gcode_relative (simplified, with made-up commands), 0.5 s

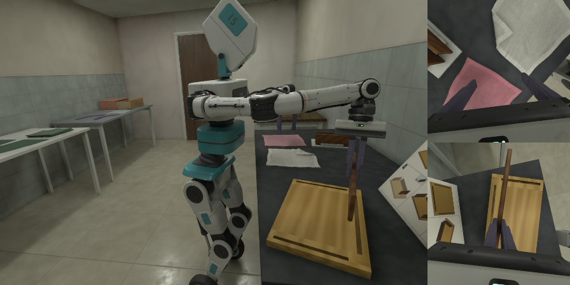R 606 -272 996, -2 -26 -97, -100 8 0, 10. L 302 432 939, 0 0 -100, -52 -86 0, 128. Base. Camera 511 -1020 1321, -44 85 -30, 90 44 -5

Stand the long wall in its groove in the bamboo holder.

T1 G91 G1 X27.1 Y20.1 Z-24.2 A0.9 B-0.2 C1.9 S0.0
